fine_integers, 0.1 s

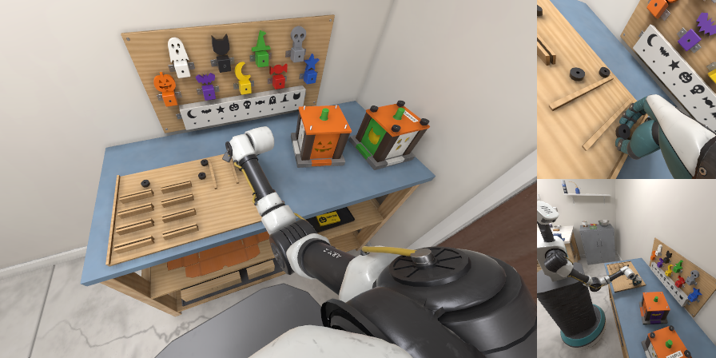R 618 -229 25, 0 0 -100, 99 13 0, 22, tips 15 25 125, 24 63 125, 6 62 126, -10 40 66, -22 39 59. Base. Head -29 49. Camera 78 -40 642, 55 -31 -77, -48 -88 2
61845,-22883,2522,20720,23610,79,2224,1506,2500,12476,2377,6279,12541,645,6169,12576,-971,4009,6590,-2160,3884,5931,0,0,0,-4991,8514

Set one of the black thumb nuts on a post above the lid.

61854,-22880,2508,20721,23611,80,609,1506,3500,12276,2293,5901,12427,642,5869,12400,-971,4008,6307,-2060,3884,5631,5,-3,1,-5002,8485
